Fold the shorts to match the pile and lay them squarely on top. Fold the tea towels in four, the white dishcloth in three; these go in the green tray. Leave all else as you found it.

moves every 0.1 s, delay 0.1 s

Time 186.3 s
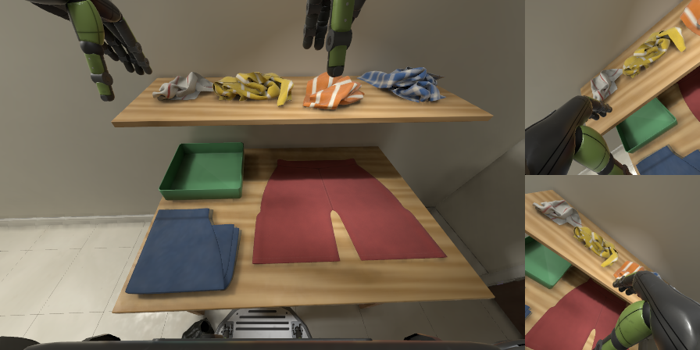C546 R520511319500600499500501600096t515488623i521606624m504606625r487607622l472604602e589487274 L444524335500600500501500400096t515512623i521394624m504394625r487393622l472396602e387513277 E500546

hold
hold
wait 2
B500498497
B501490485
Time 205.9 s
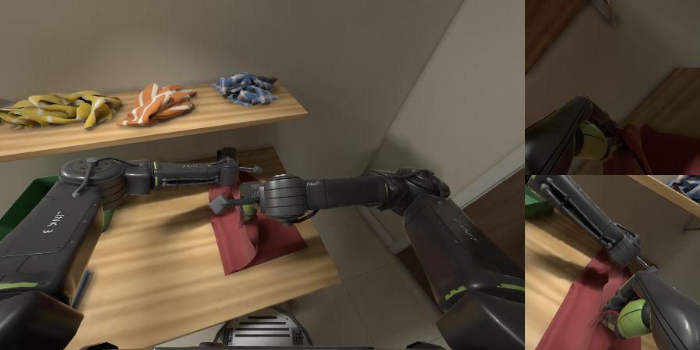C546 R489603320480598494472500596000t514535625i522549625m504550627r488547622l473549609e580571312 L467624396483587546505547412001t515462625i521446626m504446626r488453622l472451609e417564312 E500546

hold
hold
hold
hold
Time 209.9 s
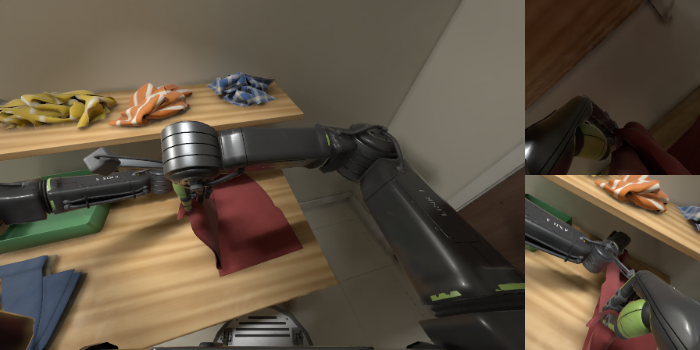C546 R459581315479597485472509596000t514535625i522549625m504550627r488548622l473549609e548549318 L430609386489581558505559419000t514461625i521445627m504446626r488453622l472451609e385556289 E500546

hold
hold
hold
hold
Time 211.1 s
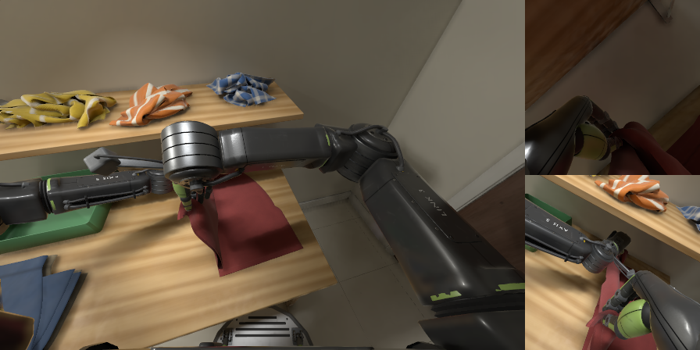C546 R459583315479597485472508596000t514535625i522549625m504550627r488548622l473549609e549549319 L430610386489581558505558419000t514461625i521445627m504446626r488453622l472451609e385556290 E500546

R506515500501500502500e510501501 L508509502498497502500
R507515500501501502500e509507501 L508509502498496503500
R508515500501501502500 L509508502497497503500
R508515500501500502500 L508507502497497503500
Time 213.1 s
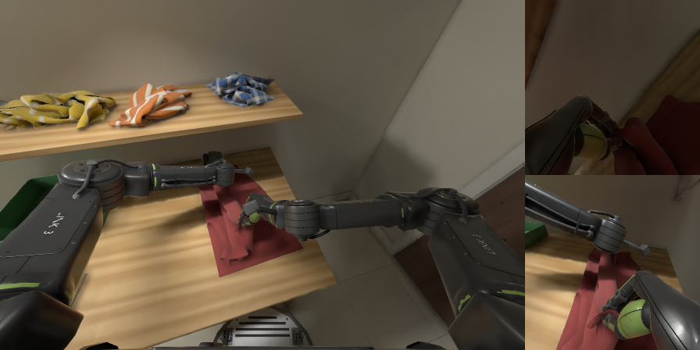C546 R490617323445583492485500599000t514535625i522549625m504550627r488547622l473549609e597578302 L450628393457584532518543411000t514461625i521446626m504446626r488453622l472451609e419565313 E500546

R518514504500503505500 L510506502497496503500
R517513504500502505500 L509506502497496503500
R516512503499502505500 L509505502497497503500
R515512503499503505500 L509505502497497503500
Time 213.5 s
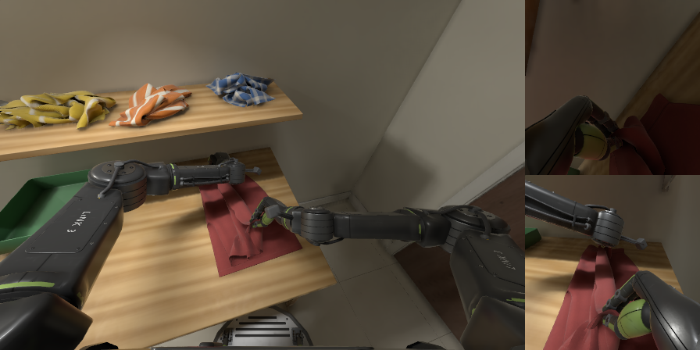C546 R497623325439579493489500599000t514535625i522549625m504550627r488547622l473549609e605581293 L454632394451584525521539411000t514461625i521446626m504446626r488453622l472451609e428568315 E500546

R515511503500503505500 L508505502497497503500
R514511503500502504500 L508505502498497502500
R513510504499502504500e511511480 L507504502498497502500
R513509504499502505500e509516476 L507504502498497503500
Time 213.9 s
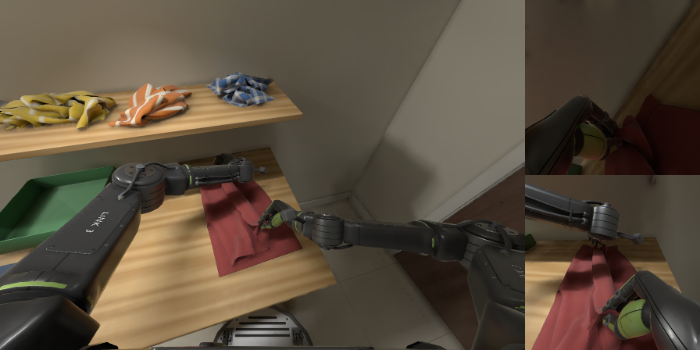C546 R504628327433574495492500600000t514535625i522549625m504550627r488547622l473549609e611585285 L458634395447583519524536410000t514461625i521446626m504446626r488453622l472451609e437571316 E500546

R513510502500502504500e509514477 L507505502498497503500
R512509502500502503500e507511482 L506505501498498502500
R507505501500501502500e504506489 L503501500499499501500
L501499499
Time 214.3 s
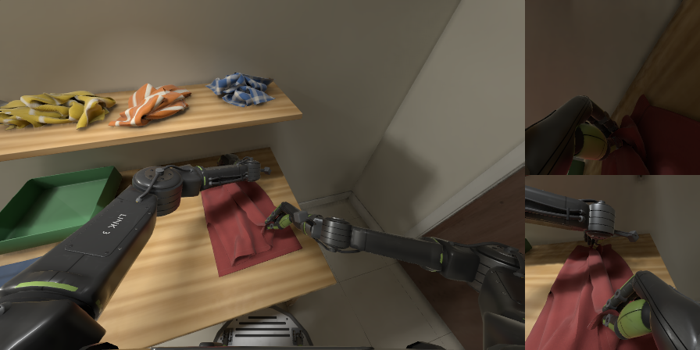C546 R508632328430571496494500600000t514535625i522549625m504550627r488548622l473549609e613589277 L460636396444581515526535410000t514461625i521446626m504446626r488453622l472451609e444573316 E500546

hold
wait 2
L499499499
R498498499 L498499499
R497498499 L497499499
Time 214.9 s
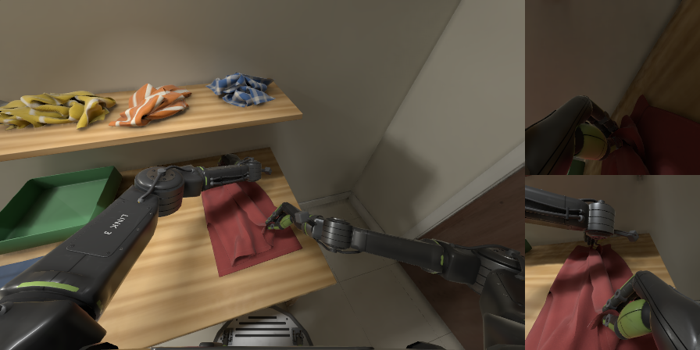C546 R508632328430571496494500600000t514535625i522549625m504550627r488548622l473549609e613590277 L460636396444581515526535410000t514461625i521446626m504446626r488453622l472451609e444573316 E500546

hold
hold
L499498499
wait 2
R500499499500500501500
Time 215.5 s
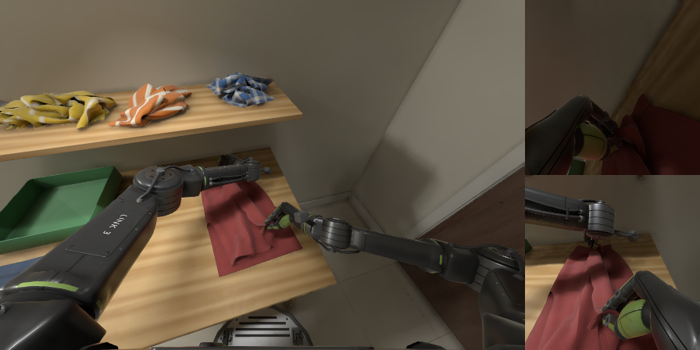C546 R508632328430571496494500600000t514535625i522549625m504550627r488548622l473549609e613590277 L460636396444581515526535410000t514461625i521446626m504446626r488453622l472451609e444573316 E500546

R504500500500500505500e504503491 L502500500502501501500
R508501501499499508500e506505484 L504500500505502503500
R511502502499499511500e507504482 L507500500507503504500
R512501503499499513500e507502483 L508500500507504504500
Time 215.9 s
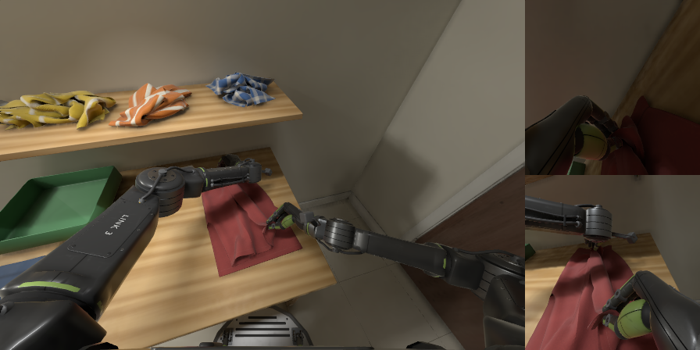C546 R510632328424564495493500600000t514535625i522549625m504550627r488548622l473549609e616591271 L461636397442579520523540411000t514461625i521446626m504446626r488453622l472451609e446574315 E500546

R512502503499499514500e507501486 L507502501507504504500
R512501503499499513500e506498491 L506501501508503505500
R511501503499499512500e505496496 L506501501507503504500
R510501502499499510500 L505500501506503503500
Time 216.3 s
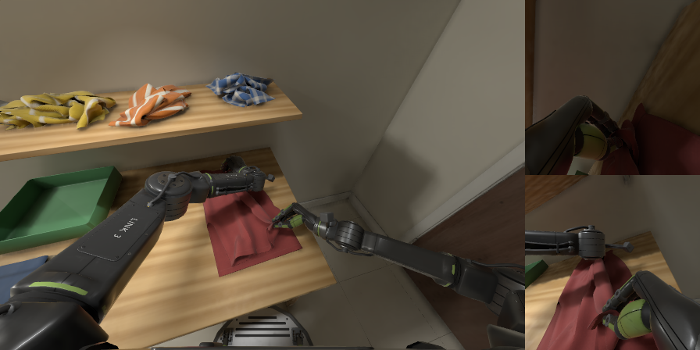C546 R515633330412548492491500600000t514535625i522548625m504550627r488548622l473549609e618591267 L465637398438572532515551415000t514461625i521445626m504446626r488453622l472451609e449577314 E500546

R505500501500500506500
R501499500
hold
hold
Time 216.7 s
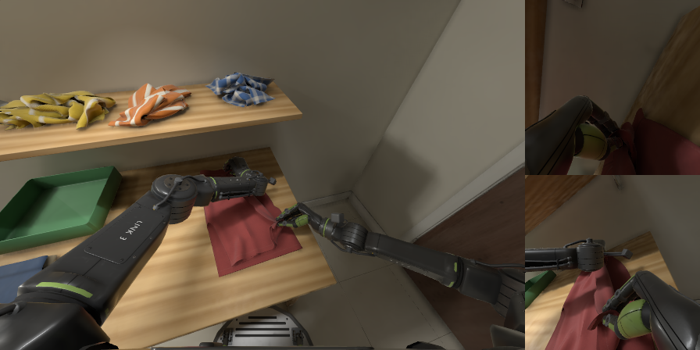C546 R517633331409540492491500600000t514535625i522548625m504550627r488548622l473549609e619590267 L465637398437569536512554417000t514461625i521445626m504446626r488453622l472451609e450578314 E500546

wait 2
Lt505466484i499520491m501511495
L499499499t503474489i499516493m501508496
Lt503480493i500513495m501507497
Lt502484494i501511496m501506497
Lt502486496i500510497m500505498
Lt501488496i499508497
L499499500t501489497m500504498
L498499502t501490497i499507498
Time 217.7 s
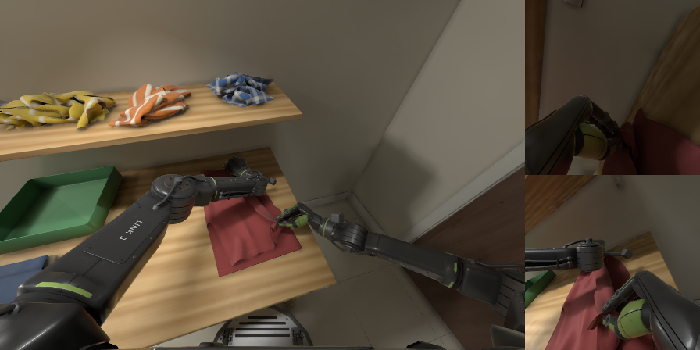C546 R517633331409541492491500600000t514535625i522548625m504550627r488548622l473549609e619590267 L465637398437569536512554417002t515463625i521446626m503446626r488453622l472451609e450578314 E500546

L498499504i499506498
L497499505t501491497
L497499505
L496499505t501490498
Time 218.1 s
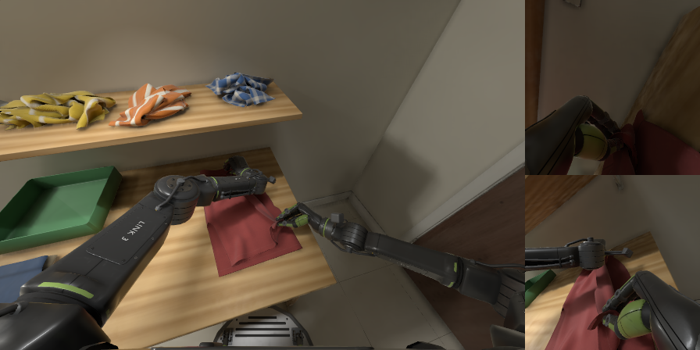C546 R517633331409541492491499600000t514535625i522548625m504550627r487548622l473549609e619590267 L465637400437569535512554417002t515464626i521447626m504447626r488453622l472451609e452579314 E500546

L496499505t501490498
Rr500499499 L496499505
L496499505i500504499m500502499
L496499505t501489497e505507497
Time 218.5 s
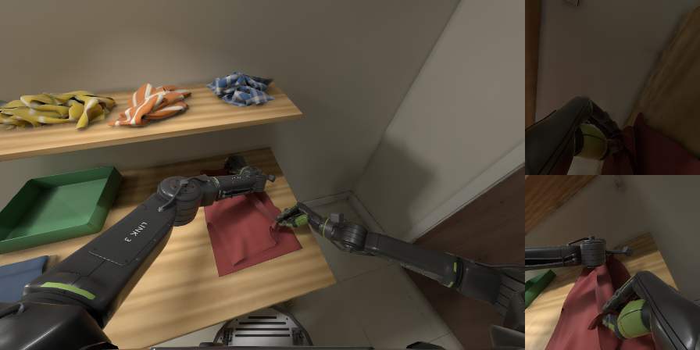C546 R517633331409541492491499600000t514535625i522548625m504551627r487548622l473549609e618590267 L465637403437569535513554417004t514466626i521447626m504448626r488453622l472451609e454579313 E500546

L495499506e505508496
L495499506e505507496
L495499505
L495499505
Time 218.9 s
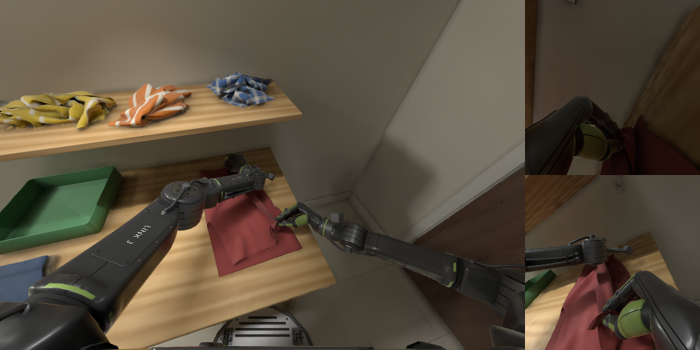C546 R517633331409541492491499600000t514535625i522548625m504551627r487548622l473549609e618590267 L464638405437569535513553416003t514465626i521448626m504448626r488453622l472451609e456582312 E500546

R499499499500500500500 L499498498
L499498495
hold
hold
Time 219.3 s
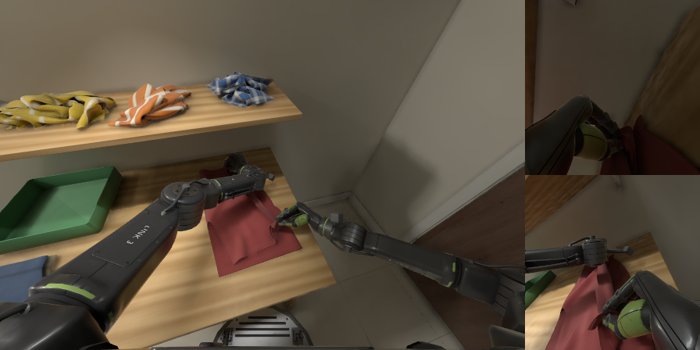C546 R517633331409540493492499600000t514535625i522548625m504551627r487548622l473549609e618591267 L464638404437569535513554417003t514465626i521448626m504448625r488453622l472451609e455582312 E500546

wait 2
L498499498t501490498i500503499r500499500l500499500
L499499497t501499499i500494501m500493501r499491501l497491502
L500499497t501515499i500481501m500484500r498473503l497479502
L501498497t501524498i500476500m500473500r499467500l500467500e499505498
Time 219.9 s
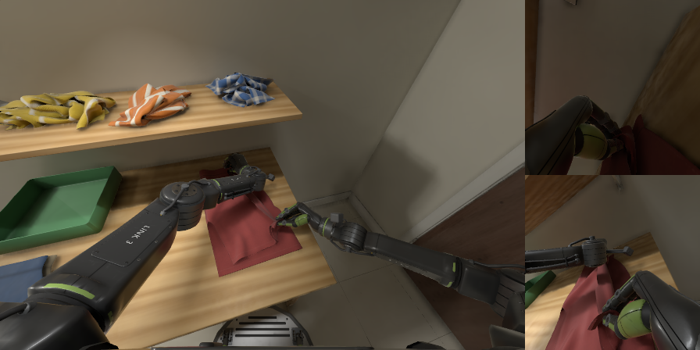C546 R517633331409540493492499600000t514535625i522548625m504551627r487548622l473549609e618591267 L465638404437569535512554417006t515465626i521444627m503444626r487448622l471446611e454582312 E500546

L502498496t500524498i500479499m501480499r500476499e498507497
L502500495t500519497i500485498m501485499r502491498
L502500496t500512498r501495499l502494498
L502499496t500508498m500496500
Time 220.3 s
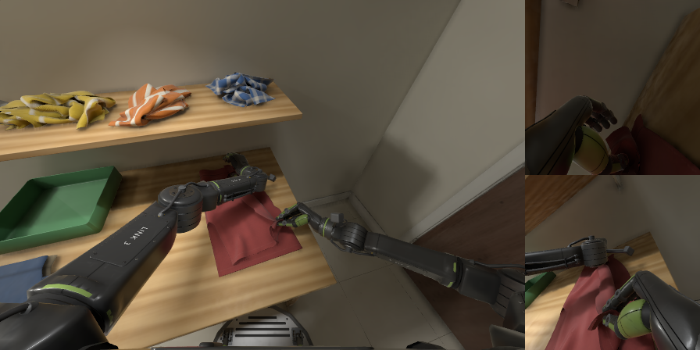C546 R517633331409541492491499600000t514535625i522548625m504551627r487547621l473549609e618590267 L466638403437569535512554417057t515491624i521419626m504419625r487420622l472416610e454584311 E500546

Lt500505500
Lt500502500
Lt501500501
Lt501499501
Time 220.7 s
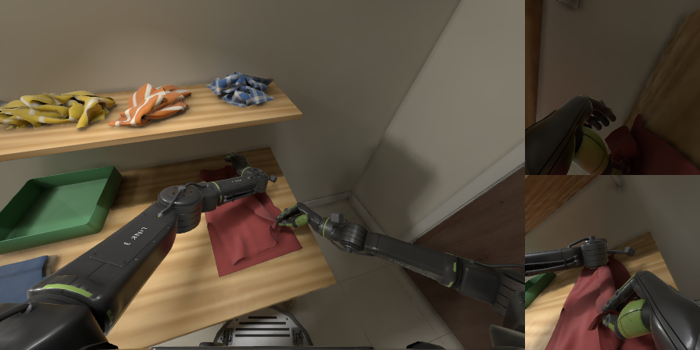C546 R517633331409541492491499600000t514535625i522548625m504551627r487547621l473549609e618590267 L466638402437569536512554417062t515494623i521417625m504417625r487417622l473414609e453584311 E500546

L501497499t501499501
L508490498501502498500t500499501
L515483497501504495500t500498500
L512480494500504494500t500497500
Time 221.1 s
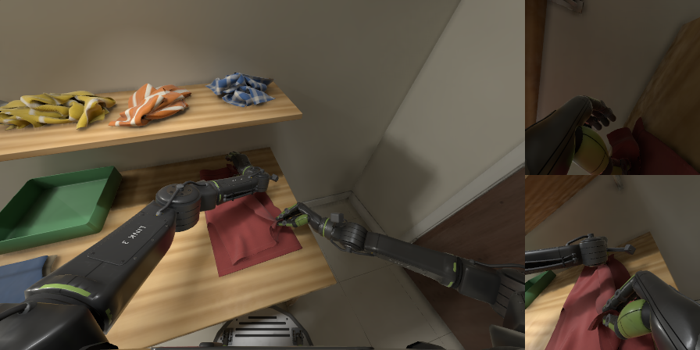C546 R517633331409540492491499600000t514535625i522548625m504551627r487547621l473549609e618590267 L470634402441571538512554417061t515493624i521417625m504417625r487417622l473414609e451582313 E500546

L505480491500504493500t500497500
L500479487499505492500
L496478483497506491500
L493478479496507491500
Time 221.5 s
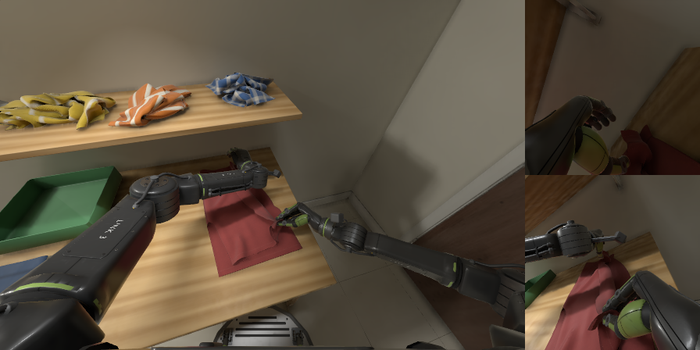C546 R517633331409540492491499600000t514535625i522548625m504551627r487547621l473549609e618590267 L472625396452578541511551415058t515490624i521417625m504417625r487417622l473414609e436576314 E500546

L490478476496507490500
L488480473496507490500
L486482471496507490500
L485486472495506490500
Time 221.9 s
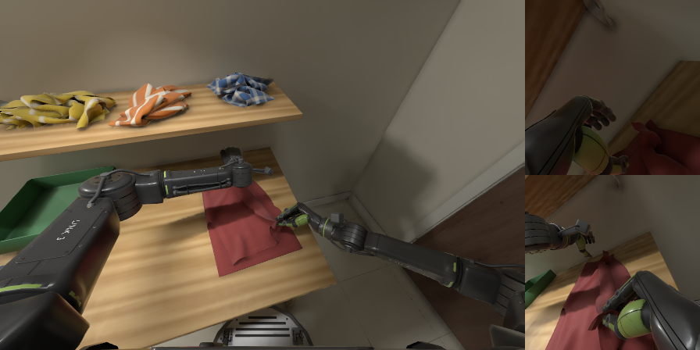C546 R517633331409540492491499600000t514535625i522548625m504551627r487547621l473549609e619590267 L469618387467585541509546412058t515490624i521417625m504417625r487417622l473414609e421573312 E500546

L484490474493505490500
L482494475492503491500
L480495475492502493500
L479495476492502493500
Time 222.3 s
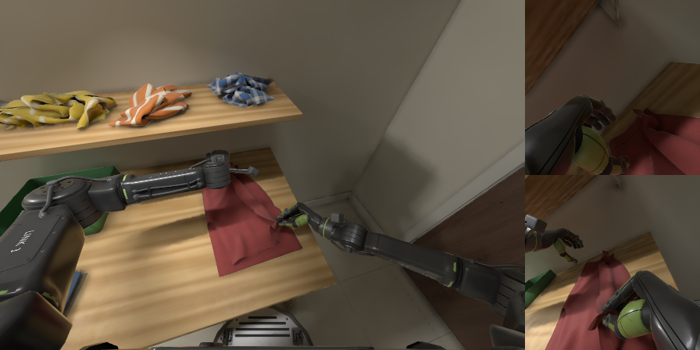C546 R517633331409541492491499600000t514535625i522548625m504551627r487547621l473549609e619590267 L461614374483593532509534406058t515490624i521417625m504417625r487417622l473414609e401570303 E500546

L478496477493502493500
L477497478493502494500
L477497479493501494500e475490478
L477498480494501494500e477490477
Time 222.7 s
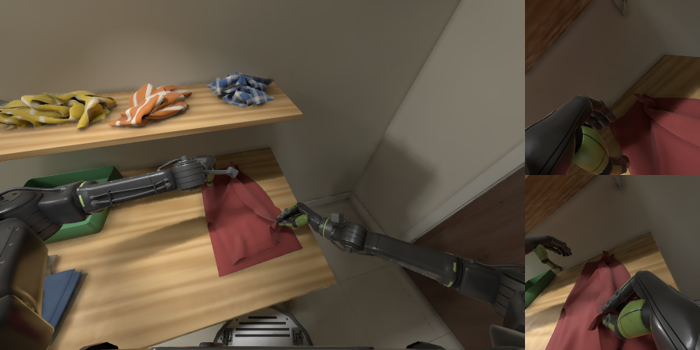C546 R517633331409541492491499600000t514535625i522548625m504551627r487547621l473549609e619590267 L452613364494597522510523403058t515490624i521417625m504417625r487417622l473414609e389567293 E500546

L479498482495501495500e479492477
L487498489497501497500e488494486
hold
L500499499
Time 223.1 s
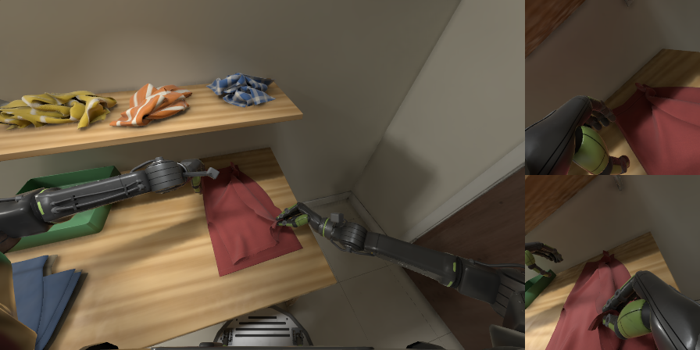C546 R517633331409541492491499600000t514535625i522548625m504551627r487547621l473549609e619590268 L446613359499598518509518402058t515490624i521417625m504417625r487417622l473414609e383564286 E500546

hold
R500499498
R500499495500501500500
R499499492500502500500
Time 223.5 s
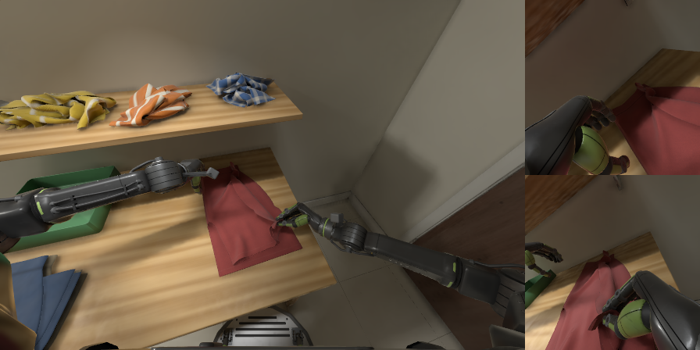C546 R517633331409541493492499600000t514535625i522548625m504551627r487547621l473549609e619591266 L446613359499598518509518402058t515490624i521417625m504417625r487417622l473414609e383564286 E500546

R499499489500502500500
R499499488500502500500
R499499487500502500500
R499499487500503501500
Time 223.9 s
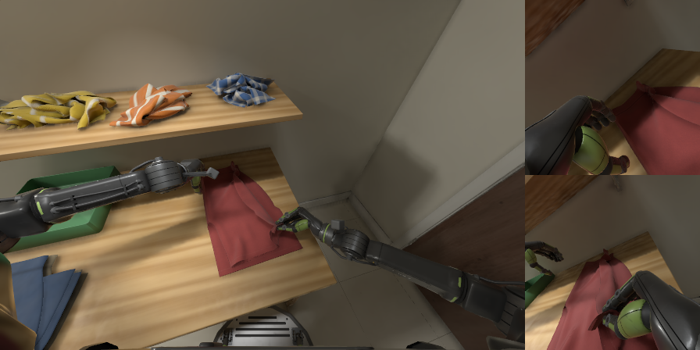C546 R516633326409541496495500600000t514535625i522548625m504551627r487547621l473549609e618596259 L446613359499598518509518402058t515490624i521417625m504417625r487417622l473414609e383564286 E500546

R499499487500503501500e495515476
R499500487500503500500e494514476
R499500487e495512479
R499499488500502500500e495510480
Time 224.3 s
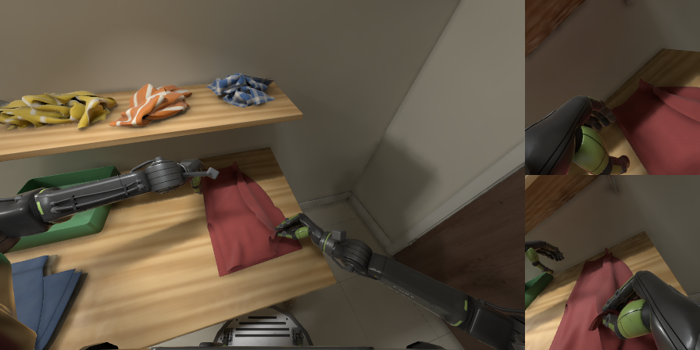C546 R516633321409541499499500600000t514535625i522548625m504551627r487547621l473549609e616601249 L446613359499598518509518402058t515490624i521417625m504417625r487417622l473414609e383564286 E500546

R499499489500502500500
R499499491501502500500
R500499494
hold
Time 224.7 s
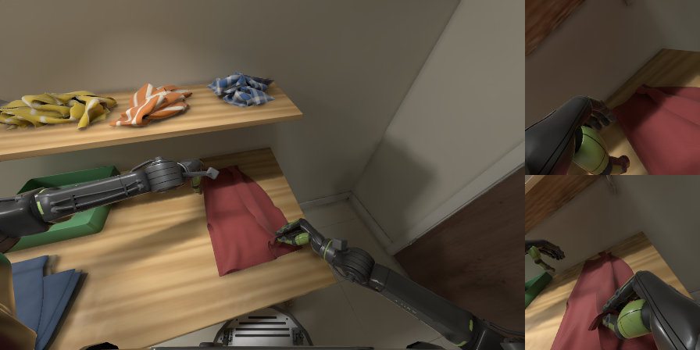C546 R516633317409541502502499600000t514535625i522549625m504551627r487547621l473549609e615604242 L446613359499598518509518402058t515490624i521417625m504417625r487417622l473414609e383564286 E500546

hold
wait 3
R501500499
hold
hold
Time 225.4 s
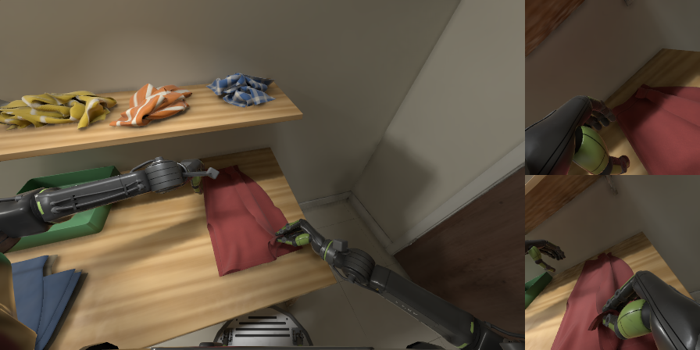C546 R516633317409541502502499600000t514535625i522549625m504551627r487547621l473549609e615604242 L446613359499598518509518402058t515490624i521417625m504417625r487417622l473414609e383564286 E500546

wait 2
R501498499500500504500
R501496500499499508500
R501495501499499510500
R502496501500499510500
